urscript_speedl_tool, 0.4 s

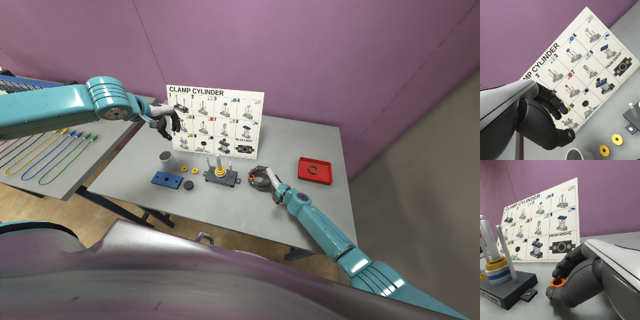R 50 610 346, -83 50 23, 12 -25 96, 18, tips 16 30 124, 21 61 124, 4 66 126. L -235 396 401, 0 100 0, -24 0 -97, 27, tips 15 -26 124, 24 -67 125, 7 -68 125. Base. Head 14 54. Camera 634, 0 81 58, 100 0 0

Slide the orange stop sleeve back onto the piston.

speedl(in_tool([0.136, 0.043, -0.080, 0.00, 0.00, 0.00]), a=5) # right
rq_move(250) # right
set_thumb([0.000, -0.003, 0.002]) # right
set_index([0.000, 0.000, 0.000]) # right
set_middle([0.000, -0.005, 0.000]) # right
speedl(in_tool([0.000, 0.000, 0.000, 0.00, 0.00, 0.00]), a=5) # left
rq_move(182) # left
set_thumb([0.000, 0.000, 0.000]) # left
set_index([0.000, 0.000, 0.000]) # left
set_middle([0.000, 0.000, 0.000]) # left
set_base([0.000, 0.000, 0.000])
set_head([0.00, 0.00])
